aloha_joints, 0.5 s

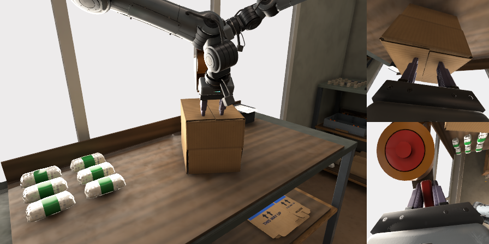R joints 61 45 -81 84 -24 21 39, 606 -88 1273, 30 85 -43, -94 20 -26, 26. L joints 60 12 -112 103 -51 -63 152, 354 -23 1081, 49 -13 -86, 25 97 0, 49. Torso joints 763. Base. Camera -332 300 1325, 89 -29 -35, -32 -95 -3
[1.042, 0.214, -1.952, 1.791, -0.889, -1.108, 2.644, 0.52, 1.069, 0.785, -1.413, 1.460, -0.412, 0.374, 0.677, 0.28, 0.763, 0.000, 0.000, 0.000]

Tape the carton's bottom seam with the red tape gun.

[1.044, 0.214, -1.963, 1.786, -0.874, -1.095, 2.636, 0.52, 1.032, 0.767, -1.392, 1.451, -0.382, 0.354, 0.712, 0.00, 0.763, 0.000, 0.000, 0.000]
